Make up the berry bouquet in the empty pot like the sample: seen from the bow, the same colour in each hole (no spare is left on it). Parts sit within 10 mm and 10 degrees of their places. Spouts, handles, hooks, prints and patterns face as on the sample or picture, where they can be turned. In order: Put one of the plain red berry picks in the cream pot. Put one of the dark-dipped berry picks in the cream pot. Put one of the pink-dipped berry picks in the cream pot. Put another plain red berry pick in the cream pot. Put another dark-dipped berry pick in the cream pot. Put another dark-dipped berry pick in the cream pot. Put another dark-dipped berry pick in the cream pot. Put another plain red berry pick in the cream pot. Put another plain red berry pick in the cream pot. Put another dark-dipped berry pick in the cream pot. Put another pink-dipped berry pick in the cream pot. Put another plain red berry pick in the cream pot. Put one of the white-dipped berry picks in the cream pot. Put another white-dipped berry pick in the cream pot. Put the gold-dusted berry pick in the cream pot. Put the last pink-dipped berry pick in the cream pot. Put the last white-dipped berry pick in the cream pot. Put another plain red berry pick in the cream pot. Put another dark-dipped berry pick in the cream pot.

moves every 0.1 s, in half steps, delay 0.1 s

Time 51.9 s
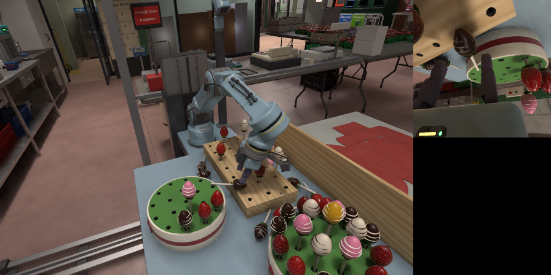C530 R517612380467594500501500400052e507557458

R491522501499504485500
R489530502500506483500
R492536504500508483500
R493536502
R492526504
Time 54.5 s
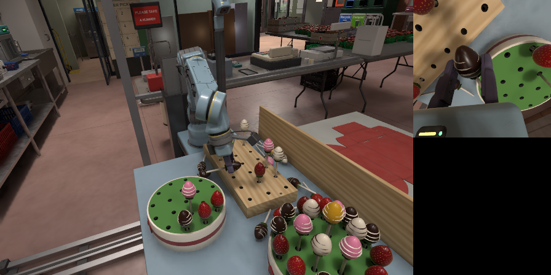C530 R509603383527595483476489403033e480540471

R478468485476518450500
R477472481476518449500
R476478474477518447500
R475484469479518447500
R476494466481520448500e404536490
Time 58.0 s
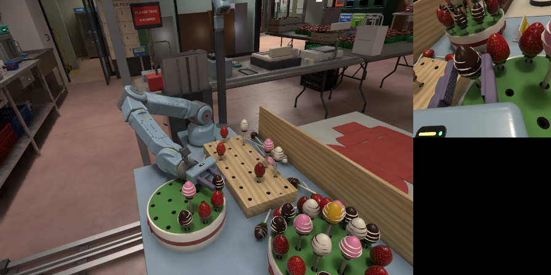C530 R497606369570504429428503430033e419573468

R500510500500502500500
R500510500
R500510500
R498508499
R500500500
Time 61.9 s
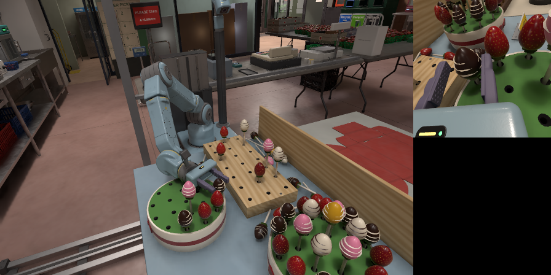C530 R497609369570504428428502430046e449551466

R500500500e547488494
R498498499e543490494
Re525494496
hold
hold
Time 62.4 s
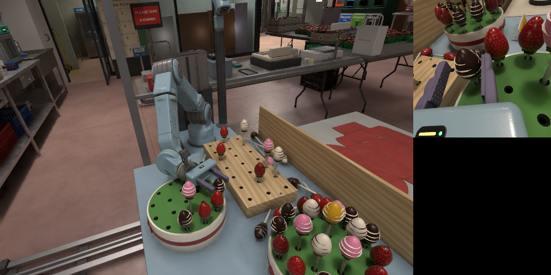C530 R497608369570504428428502430046e460548465

hold
R490490505
R478478509
R475474521499492504500
R481478529495482509500
R487484536490470515500
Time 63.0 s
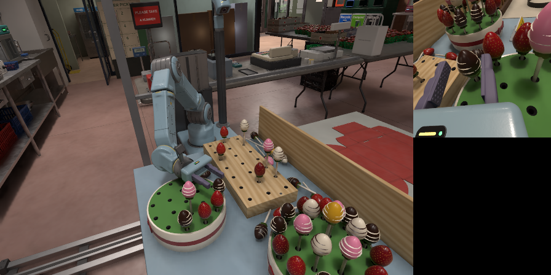C530 R493605372571505430430501429046e458546468

R492490540488458521500
R494496540485454524500
R495502543482450525500
R497506544482450525500
R499510542482450525506
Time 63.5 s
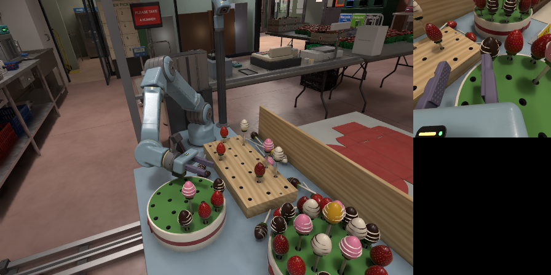C530 R491602383590514460463480410046e452546469

R504512542484450526500
R506514541484450526500
R506518541485450529500
R506520541487450529500
R511522540489450530500
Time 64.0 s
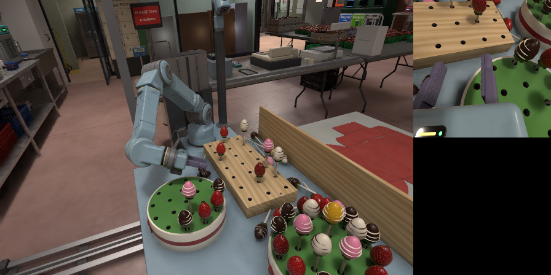C530 R491606394594534500514462408052e450550467

R511524540491450531500
R510524542493450531500
R509522544495452532500
R510522548498452533500
R508522552498450533500
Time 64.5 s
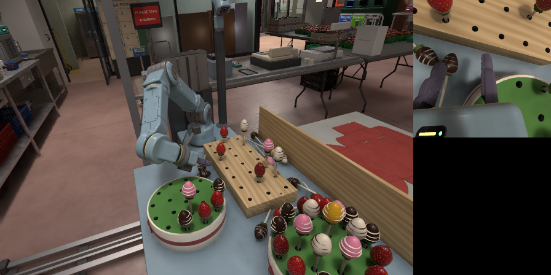C530 R493612406571560536563467430052e455550464

R506524553498450533500
R501522554498452533500
R499522549500456530500
R497522542499462525500
R497522531500472517500
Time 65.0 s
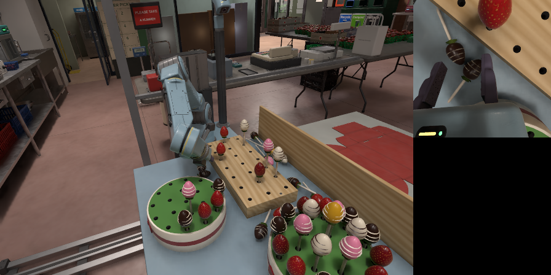C530 R494618420528577558594491466052e466546465

R495520519498484510500
R495514509
R500504504499498502500
hold
hold
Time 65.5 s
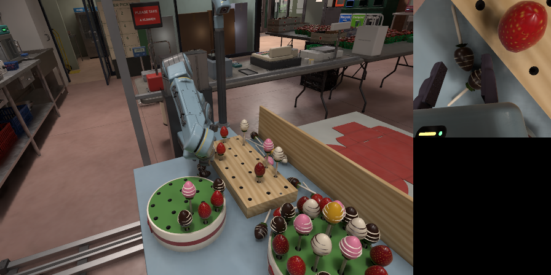C530 R493622425512579560598500481052e469545466

R492512497500504500500
R486528497500508500500
R487538501500510500500
R491540507500510500500
R494534511
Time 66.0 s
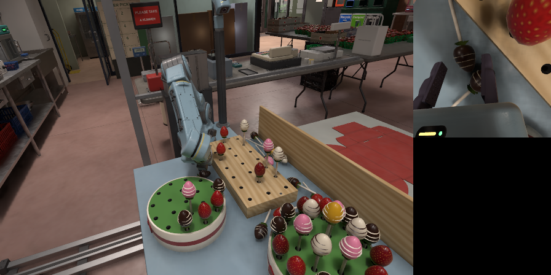C530 R491627425515579559597500476052e468546464

R495526513500502500500
R494516511
R489506507
R492502504
hold
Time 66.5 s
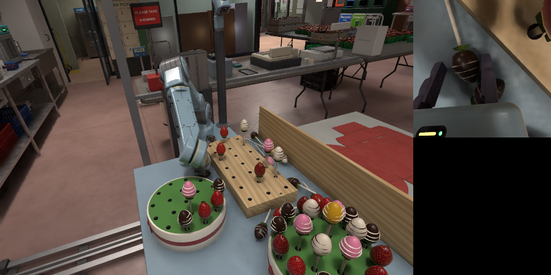C530 R489634428517579559596500473052e467547464

hold
R500500500500500500480
hold
hold
hold
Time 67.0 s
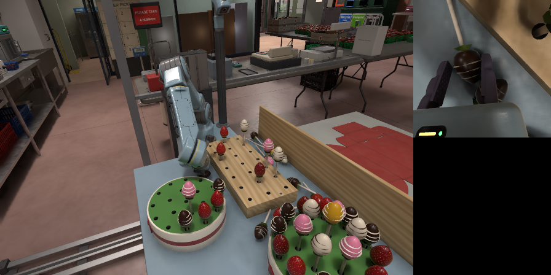C530 R489634428516579559596500473038e466547464

hold
hold
R500482500
R501462498497498497500
R500446496483492489500
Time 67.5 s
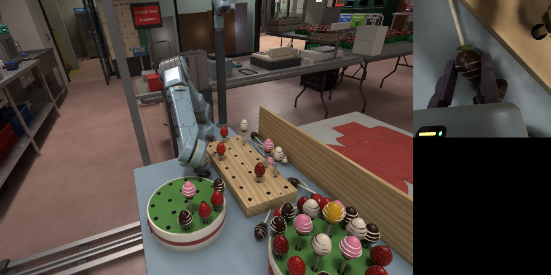C530 R489632428517579559596500473034e466546465

R499442491469488484500e486458556
R500438487458484480500
R500438483453482478500
R502438482450482479500
R502442477447482481500
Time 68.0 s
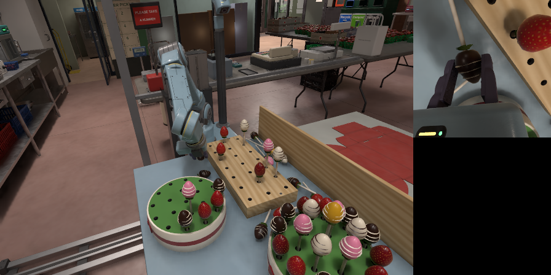C530 R489616425523590536597479488034e464535480

R503448475449482481500
R503450474449482483500
R507454470449482483500
R510460467449482483500
R510466461449480483500
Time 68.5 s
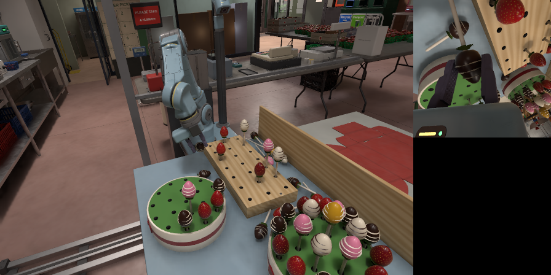C530 R490602418537593494591465520034e464526497

R512468457449478483500e476498519
R513476454451478484500e462506505
R514482452451478482500
R518488447449476481500
R517494442449474481500
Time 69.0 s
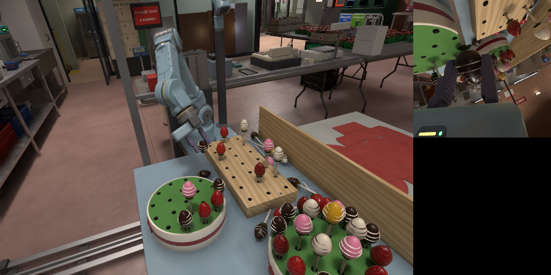C530 R494593406555575462578470554034e457526501

R517500442450476479500
R517504449452478480500e392576445
R514508456453480483500e396588447
R511512464459484485500
R507516475472490490500
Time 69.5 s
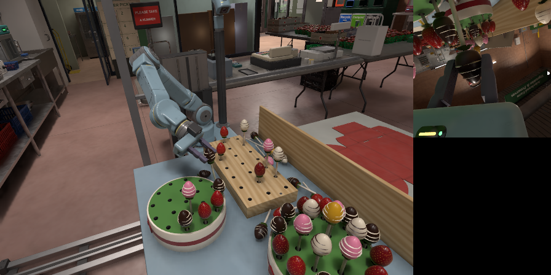C530 R498593391574542448560491579034e431543489

R506516485481494493500
R505510493
hold
hold
hold
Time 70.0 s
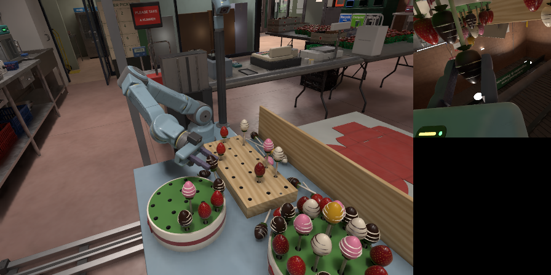C530 R499596387579530447556501583034e420557482

R500492500503500503500
R497482501510500508500
R499474504516500514500
R497472503521502518500
R499486502522500521500
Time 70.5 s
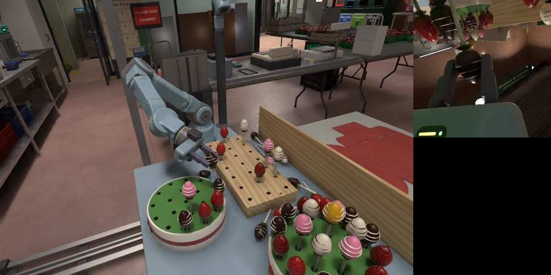C530 R498593388577538449556498583034e428548485

R500506500522500521500
R500520496517500517500
R501520498510500512500
R499514497505500508500
hold
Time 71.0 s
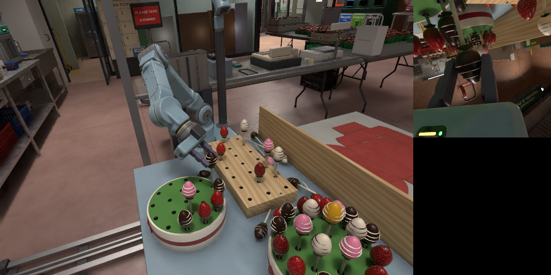C530 R498594387569559457557493582034e445538485

hold
hold
R499502497501500498500
R498504495503500499500
R496506492503500499500
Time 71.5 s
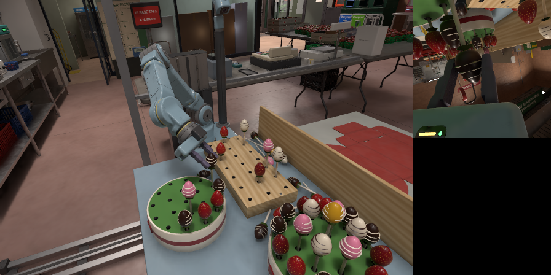C530 R498595387568560458557493582034e445538484

R500508496
R498512499501500498500
R500512500
R500512500
R500510500
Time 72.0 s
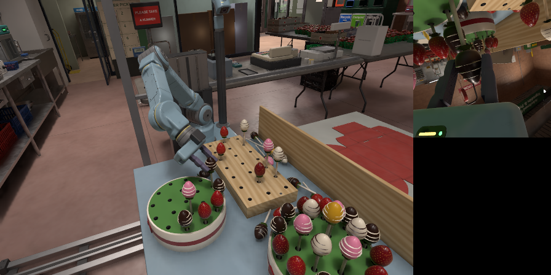C530 R498597386569560459557491582034e444540482

R500510500
R500512500
R500512500
R500512500
R500512500
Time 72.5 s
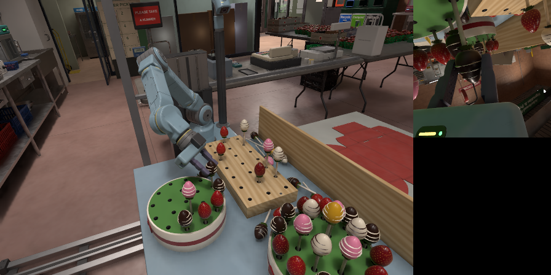C530 R498601386569560459557491582034e443541481

R500510500
R498510499
R498512499
R500512500
R500510500
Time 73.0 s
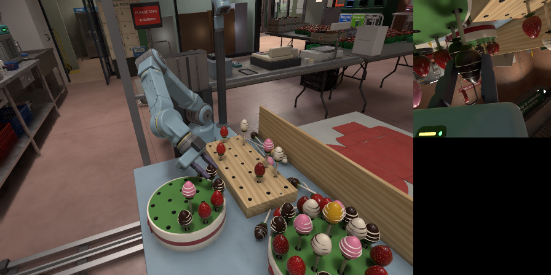C530 R498604386569560459557491582034e442542480

R500510500
R500512500
R501514498
R499514497
R500498500
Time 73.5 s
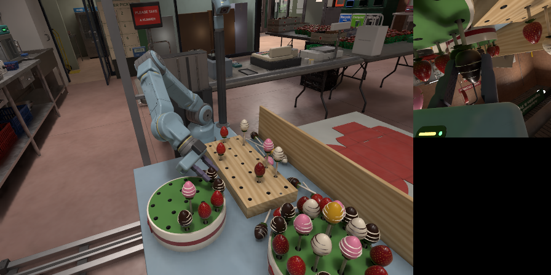C530 R498606386569560459556491582033e441544479

hold
hold
R499500497
hold
hold
hold
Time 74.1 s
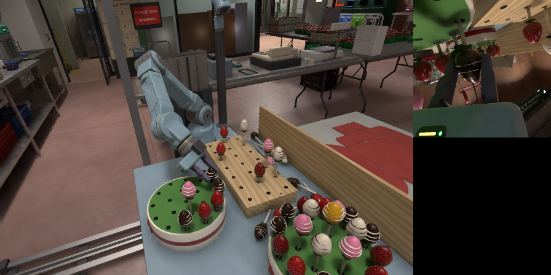C530 R498606386569560459557491582033e441543479

R498506499
R498510499
R498514499502500501500
R500512500
hold
hold
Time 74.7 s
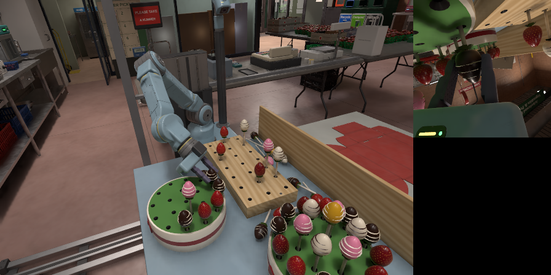C530 R498608387569560459556491582033e441544479

R499502497500500500514
hold
hold
hold
hold
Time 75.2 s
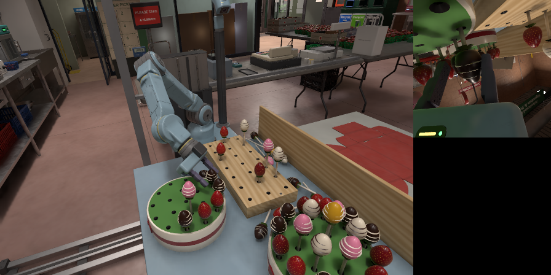C530 R498608387569560460556491582047e441544479

hold
R495488507
R493474514502502501500
R492456527508504501500
R494446540516504502500
R501440562530506505500
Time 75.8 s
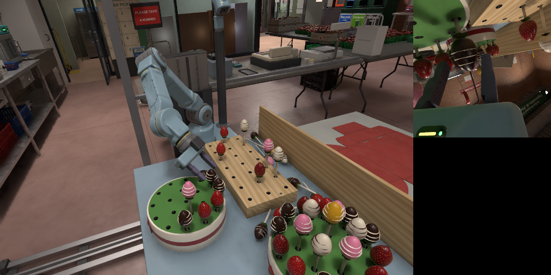C530 R497603390568561460558488581047e443540483

R510440583541508509500
R523446600543510511500
R532456610541510511460
R540470617536510511460
R544484617531510514460
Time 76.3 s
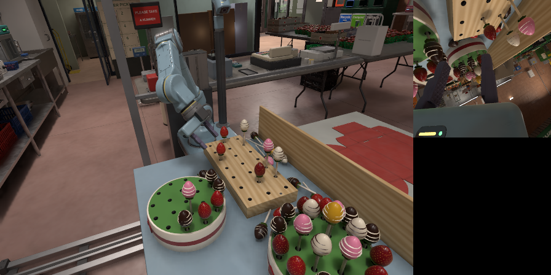C530 R501588413561577478565467568044e461525502

R549496614529510515466
R553506611526512516500
R553518609522512517500
R555528606520514516500
R558538602519516518500
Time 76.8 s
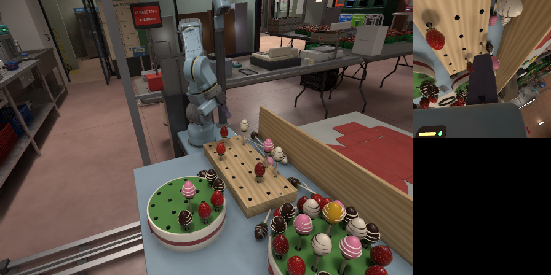C530 R514587444548588493577462551000e483518526

R559544599518516520500e562506568
R558554592517516517500
R557562583515516516500
R558572579515516516500
R555576569513516516500e528506506
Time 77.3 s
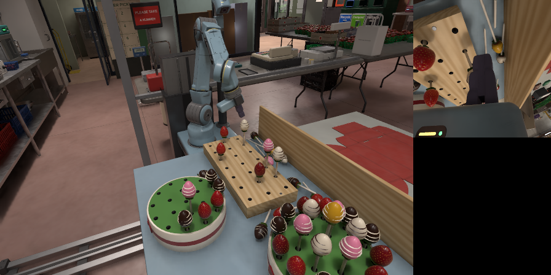C530 R531600470532595502590469532000e498520543

R542566548507510509500e519502490
R531556531503504503500e500498472
R527548520502502501500e501498468
R522542510e518504475
R518538504
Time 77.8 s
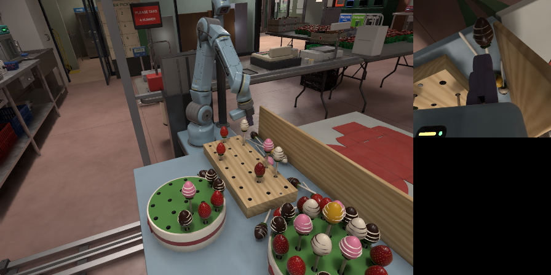C530 R542618482525597506594474522000e501520539

R509522499
R504506500500498500500
R500500500
R500500500
R500500500500500500514
